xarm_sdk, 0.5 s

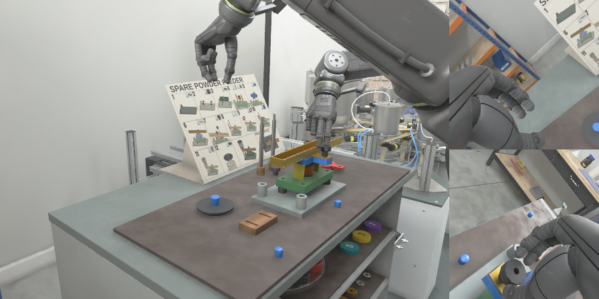R 429 -122 149, -1 5 -100, -32 95 5, 31, tips 13 18 104, 20 61 105, 5 62 106, -9 34 53, -19 34 48. L 534 137 321, 0 0 -100, -100 0 0, 25, tips 13 -21 105, 20 -58 105, 5 -58 105, -8 -34 56, -18 -33 50. Base. Camera 29 688 397, 64 -71 -29, -75 -67 0
right.set_servo_cartesian([429.3, -122.3, 149.0, 177.2, 0.1, -161.1])
right.set_gripper_position(326)
right.move_thumb(12.8, 17.7, 104.3)
right.move_index(20.2, 61.0, 105.0)
right.move_middle(5.2, 61.5, 105.5)
right.move_ring(-8.7, 34.2, 53.5)
right.move_little(-18.7, 33.6, 48.5)
left.set_servo_cartesian([533.8, 137.4, 320.8, 179.8, 0.1, -89.9])
left.set_gripper_position(261)
left.move_thumb(12.9, -20.6, 104.6)
left.move_index(19.7, -57.9, 104.9)
left.move_middle(5.4, -58.0, 105.3)
left.move_ring(-8.0, -34.0, 55.9)
left.move_little(-17.7, -33.1, 50.4)
base.move(0.0, 0.0, 0.0)

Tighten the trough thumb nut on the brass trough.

right.set_servo_cartesian([427.7, -117.6, 146.4, 176.5, -0.3, -125.0])
right.set_gripper_position(321)
right.move_thumb(12.6, 17.8, 104.3)
right.move_index(19.8, 61.1, 104.9)
right.move_middle(5.2, 61.2, 105.0)
right.move_ring(-8.7, 34.1, 54.7)
right.move_little(-18.0, 33.0, 50.1)
left.set_servo_cartesian([533.8, 138.9, 320.5, 179.8, 0.0, -89.9])
left.set_gripper_position(265)
left.move_thumb(13.1, -19.7, 104.5)
left.move_index(20.2, -57.6, 105.4)
left.move_middle(5.4, -57.7, 105.3)
left.move_ring(-8.0, -34.0, 56.0)
left.move_little(-17.6, -33.1, 50.5)
